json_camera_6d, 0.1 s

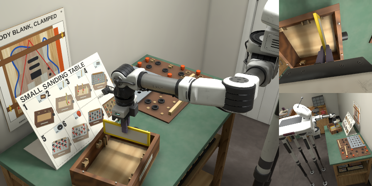R -51 129 1177, 0 83 56, 40 -52 76, 5. Base. Camera 1758, 0 -82 -57
{"arm": {"position": [-0.051, 0.129, 1.177], "rotation": [-0.918, -0.221, 0.329, 0.397, -0.516, 0.759], "gripper": 0.005}, "base": [0.000, 0.000, 0.000]}

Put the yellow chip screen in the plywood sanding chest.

{"arm": {"position": [-0.051, 0.133, 1.179], "rotation": [-0.918, -0.222, 0.329, 0.397, -0.516, 0.759], "gripper": 0.000}, "base": [0.000, 0.000, 0.000]}
